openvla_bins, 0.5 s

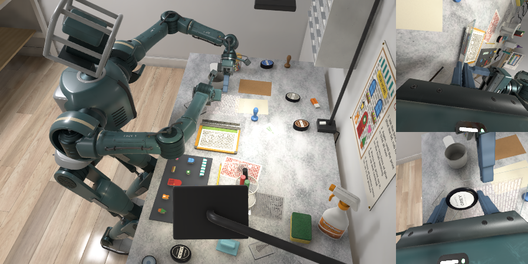R 54 -157 1484, 14 -3 99, 98 11 -14, 69. L 120 -187 1494, -12 99 4, -14 2 -99, 4. Base. Camera 1086, -2 -68 -73

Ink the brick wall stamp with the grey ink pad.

119 139 81 128 126 130 144 128 128 128 128 128 128 0 128 128 128
